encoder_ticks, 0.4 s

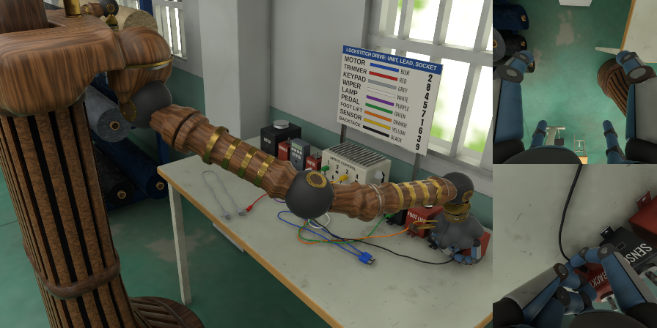R joints 71 68 -81 54 72 -64 -13, 735 -790 831, 34 -4 -94, 93 -10 34, 0, tips 0 33 124, 9 -7 163, -1 -29 69, -9 -5 163. L joints 107 95 -77 115 101 -100 142, 399 648 1163, 0 0 -100, 67 -74 0, 195, tips 0 110 179, 110 0 179, 0 -110 179, -110 0 179. Torso joints 341. Base. Camera -350 -1149 1640, 57 69 -45, 77 -64 -2
2850,2825,1121,2657,2866,1319,1905,0,0,33,124,9,-7,163,-1,-29,69,-9,-5,163,3264,3130,1177,3358,3192,914,3663,195,0,110,179,110,0,179,0,-110,179,-110,0,179,341,0,0,2048

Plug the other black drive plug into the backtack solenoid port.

2828,2833,1130,2629,2874,1317,1892,0,0,33,123,-5,0,152,1,-26,59,4,-1,152,3263,3130,1176,3357,3192,914,3663,195,0,110,179,110,0,179,0,-110,179,-110,0,179,341,0,0,2048
